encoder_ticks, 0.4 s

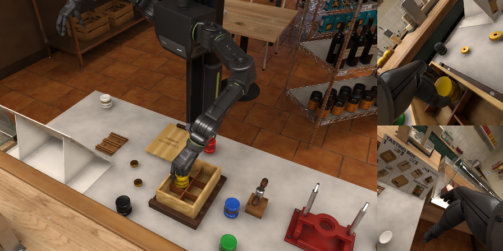R joints 144 33 -121 95 -77 68 -125, 547 -135 1187, 0 0 -100, 100 0 0, 81, tips 13 -10 103, 18 89 104, 3 90 105, -11 90 102, -24 88 86. L joints 92 71 -110 64 111 -38 -19, 566 544 867, -1 -1 -100, -100 6 1, 31, tips 11 -9 105, 12 -67 105, 5 -38 53, -9 -36 47, -18 -35 43. Torso joints 672. Base. Camera 1064 1099 1712, -53 -55 -64, -72 69 1
3685,2425,670,3130,1173,2819,631,81,13,-10,103,18,89,104,3,90,105,-11,90,102,-24,88,86,3091,2856,792,2773,3311,1613,1835,31,11,-9,105,12,-67,105,5,-38,53,-9,-36,47,-18,-35,43,672,0,0,2048

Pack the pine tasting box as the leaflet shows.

3685,2425,670,3130,1173,2819,631,81,13,-10,103,18,89,104,3,90,105,-11,90,102,-24,88,86,3047,2843,801,2755,3335,1644,1813,16,12,-22,104,13,-55,103,5,-37,53,-9,-36,46,-18,-35,43,672,0,0,2048
